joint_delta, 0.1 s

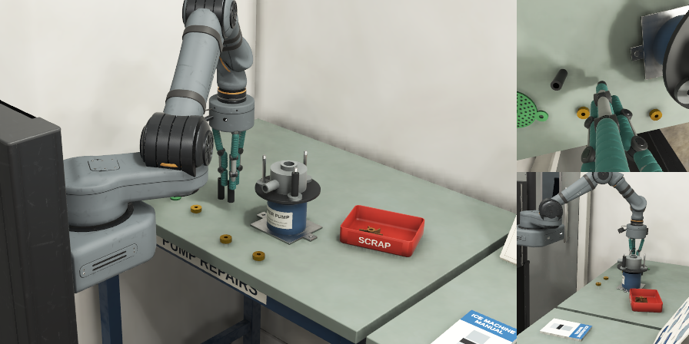R joints 28 -61 46 88 -14 53 -11, 552 155 76, 0 0 -100, 50 -87 0, 14. Torso joints 820. Base. Camera -686 -1116 912, 66 63 -42, 70 -72 2

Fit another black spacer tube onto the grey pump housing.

R493526434500477582450497 B500500500
